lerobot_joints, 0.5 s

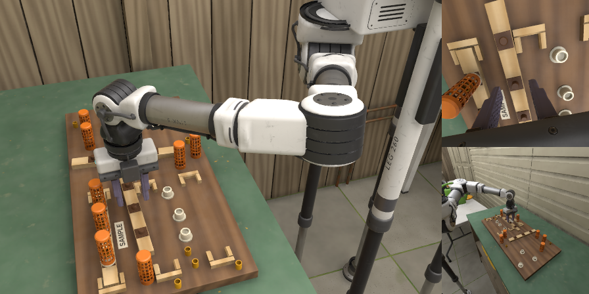R joints -67 102 94 114 81 82 42, 684 82 69, 0 0 -100, -100 -5 0, 41. Torso joints 627. Base. Camera 708 753 702, -24 -75 -62, -95 30 0
{"j1.pos": -67.3, "j2.pos": 101.6, "j3.pos": 93.7, "j4.pos": 113.9, "j5.pos": 80.9, "j6.pos": 81.8, "j7.pos": 41.8, "grip.pos": 37, "t1.pos": 627.0, "forward.pos": 0.0, "left.pos": 0.0, "turn_left.pos": 0.0}

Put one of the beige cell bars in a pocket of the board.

{"j1.pos": -66.9, "j2.pos": 99.8, "j3.pos": 96.7, "j4.pos": 113.9, "j5.pos": 83.8, "j6.pos": 79.9, "j7.pos": 41.0, "grip.pos": 18, "t1.pos": 627.0, "forward.pos": -0.2, "left.pos": 0.1, "turn_left.pos": 0.0}
